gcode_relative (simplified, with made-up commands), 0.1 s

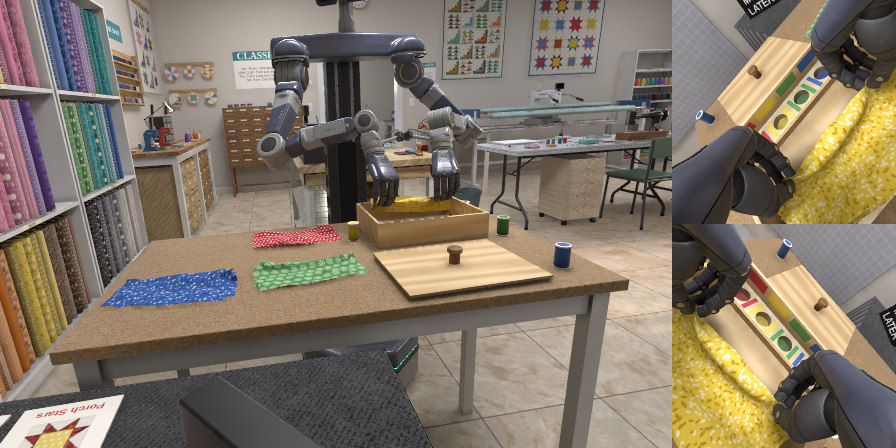R 427 19 89, -16 -5 -99, 95 26 -16, 0, tips 15 42 122, 21 56 124, 4 56 124, -12 53 122, -27 55 109. L 423 183 90, -15 4 -99, -95 26 16, 0, tips 15 -43 123, 21 -56 125, 4 -55 124, -12 -52 121, -28 -54 109. Base. Camera 1534 -301 360, -95 14 -28, 16 99 -5

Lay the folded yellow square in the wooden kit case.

T1 G91 G1 X7.4 Y0.1 Z-6.0 A-0.1 B0.6 C0.0 S0.2
T2 G91 G1 X6.9 Y0.1 Z-6.0 A0.0 B0.8 C0.0 S0.3
